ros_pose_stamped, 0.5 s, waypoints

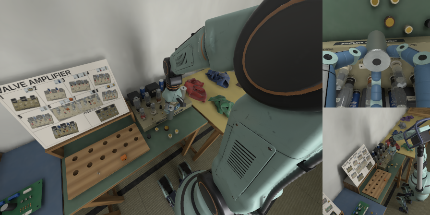R 345 -78 162, 0 -1 -100, 53 85 -1, 36, tips 0 -25 145, 23 13 145, -23 14 145. Base. Camera 43 170 629, 55 -34 -77, -52 -85 0
pose: {position: {x: 0.3448, y: -0.0780, z: 0.1624}, orientation: {x: -0.277, y: -0.961, z: 0.004, w: 0.001}}
gripper: {position: 0.0360}
thumb: {thumb_x: 0.0000, thumb_y: -0.0247, thumb_z: 0.1450}
index: {index_x: 0.0226, index_y: 0.0134, index_z: 0.1455}
middle: {middle_x: -0.0234, middle_y: 0.0136, middle_z: 0.1454}
base: {forward: 0.0000, left: 0.0000, turn_left: 0.000}

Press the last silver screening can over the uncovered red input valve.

pose: {position: {x: 0.4025, y: -0.0030, z: 0.2314}, orientation: {x: -0.422, y: -0.907, z: 0.003, w: 0.002}}
gripper: {position: 0.0214}
thumb: {thumb_x: 0.0000, thumb_y: 0.0029, thumb_z: 0.1303}
index: {index_x: -0.0127, index_y: -0.0072, index_z: 0.1201}
middle: {middle_x: 0.0129, middle_y: -0.0072, middle_z: 0.1202}
base: {forward: -0.0001, left: 0.0002, turn_left: 0.000}
